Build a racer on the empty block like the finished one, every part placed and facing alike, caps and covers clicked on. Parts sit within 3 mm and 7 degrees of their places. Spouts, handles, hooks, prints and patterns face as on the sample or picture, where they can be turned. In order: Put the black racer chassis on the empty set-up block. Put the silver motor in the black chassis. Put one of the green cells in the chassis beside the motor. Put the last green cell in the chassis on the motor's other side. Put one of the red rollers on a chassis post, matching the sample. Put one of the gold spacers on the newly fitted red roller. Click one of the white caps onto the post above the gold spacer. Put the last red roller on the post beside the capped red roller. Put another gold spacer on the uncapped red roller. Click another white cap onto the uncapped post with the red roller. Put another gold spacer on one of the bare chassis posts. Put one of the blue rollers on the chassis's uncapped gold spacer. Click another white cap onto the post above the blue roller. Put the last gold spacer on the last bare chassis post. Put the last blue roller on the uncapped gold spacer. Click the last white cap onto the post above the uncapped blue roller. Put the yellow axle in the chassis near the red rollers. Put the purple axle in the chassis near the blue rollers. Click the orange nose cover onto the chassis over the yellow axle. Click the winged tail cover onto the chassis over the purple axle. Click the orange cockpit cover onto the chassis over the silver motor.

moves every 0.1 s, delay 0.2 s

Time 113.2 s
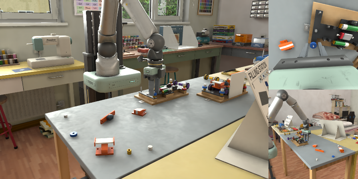C518 R524580481500600500562500578034e474459526

R453495481500501500500
R450501481500501500497e477499498
R450505480500501500500e477501495
R450506480500501500500e479503494
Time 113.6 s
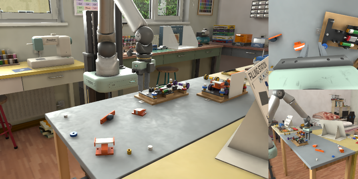C518 R510575475500600500563500577034e467457528

R451506480500502500500
R450505480
R450506480
R450506479500501501500
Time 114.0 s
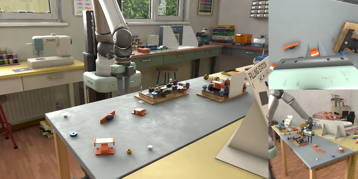C518 R485578465501600500565500576031e455458525

R451505479
R451505480500502500500
R450506480
R450506480
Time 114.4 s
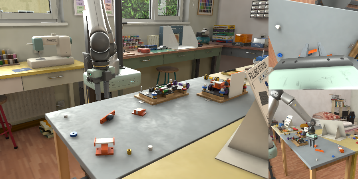C518 R466580457500600500566500575031e449460522

R451507480499501501500
R454508481e476515490
R464509485500501500500e479514491
R475509491
